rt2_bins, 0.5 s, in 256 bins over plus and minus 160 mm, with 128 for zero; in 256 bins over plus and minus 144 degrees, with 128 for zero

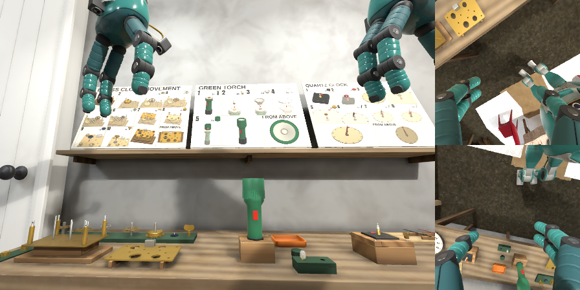R 324 -299 296, 0 0 -100, 0 100 0, 94, tips 0 -58 146, 12 53 147, -12 53 147. L 441 53 303, 0 0 -100, -77 -63 0, 94, tips 0 58 146, 12 -53 147, -12 -53 147. Base. Head -14 -10. Camera 176 -20 192, 96 -23 18, -24 -97 0

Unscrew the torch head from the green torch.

0 128 128 128 128 128 128 107 128 136 128 128 125 127 128 125 127 132 128 111 128 128 85 104 128 120 129 128 136 128 128 136 128 128 128 128 128 128
